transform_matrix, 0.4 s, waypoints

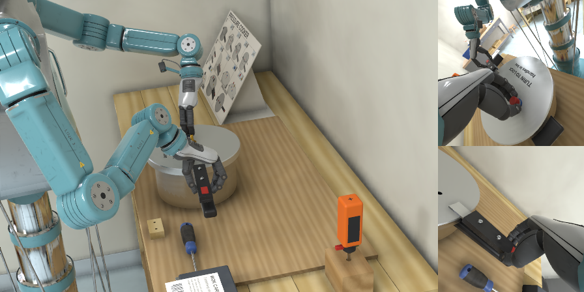R 401 -160 158, 0 0 -100, 98 -18 0, 27, tips 16 24 125, 21 66 125, 5 66 125. L 457 144 166, 0 0 -100, 34 94 0, 16, tips 16 -31 123, 24 -62 124, 6 -63 125. Base. Camera 34 -1503 994, 26 85 -46, 94 -33 -7
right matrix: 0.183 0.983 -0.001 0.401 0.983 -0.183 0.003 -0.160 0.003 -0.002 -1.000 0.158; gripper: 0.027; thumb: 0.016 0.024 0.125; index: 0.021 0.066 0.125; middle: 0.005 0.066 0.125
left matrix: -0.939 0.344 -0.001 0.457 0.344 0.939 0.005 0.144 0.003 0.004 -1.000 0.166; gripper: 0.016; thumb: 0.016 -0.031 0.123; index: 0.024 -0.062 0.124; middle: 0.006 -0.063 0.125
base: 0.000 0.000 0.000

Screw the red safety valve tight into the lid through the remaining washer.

right matrix: 0.182 0.983 -0.001 0.401 0.983 -0.182 0.003 -0.159 0.002 -0.001 -1.000 0.157; gripper: 0.012; thumb: 0.018 0.045 0.119; index: 0.020 0.051 0.121; middle: 0.005 0.062 0.124
left matrix: -0.960 -0.281 -0.002 0.457 -0.281 0.960 0.012 0.144 -0.002 0.012 -1.000 0.166; gripper: 0.015; thumb: 0.016 -0.032 0.123; index: 0.024 -0.062 0.125
